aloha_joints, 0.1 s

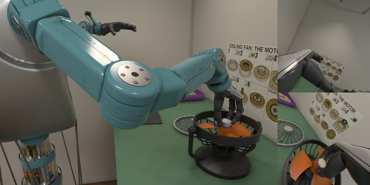R joints 25 59 -20 97 46 -64 26, 508 -445 151, -1 -1 -100, 99 -13 -1, 32, tips 15 24 124, 24 70 125, 6 71 125. L joints 29 30 -8 130 62 -57 66, 460 97 431, 10 -96 -26, -98 -5 -19, 96, tips 15 12 123, 21 -106 124, 4 -106 125. Torso joints 387. Base. Camera -36 -782 431, 52 80 -30, 83 -55 -2
[0.513, 0.517, -0.131, 2.262, 1.087, -0.999, 1.156, 1.00, 0.015, 0.012, 0.123, 0.021, -0.106, 0.124, 0.004, -0.106, 0.125, 0.440, 1.035, -0.345, 1.686, 0.807, -1.112, 0.451, 0.33, 0.015, 0.024, 0.124, 0.024, 0.070, 0.125, 0.006, 0.071, 0.125, 0.387, 0.000, 0.000, 0.000]

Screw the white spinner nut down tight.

[0.514, 0.517, -0.132, 2.261, 1.086, -0.999, 1.156, 1.00, 0.015, 0.012, 0.123, 0.021, -0.106, 0.124, 0.004, -0.106, 0.125, 0.495, 1.071, -0.373, 1.526, 1.219, -1.005, -0.181, 0.35, 0.015, 0.022, 0.124, 0.024, 0.071, 0.125, 0.006, 0.072, 0.125, 0.387, 0.000, 0.000, 0.000]
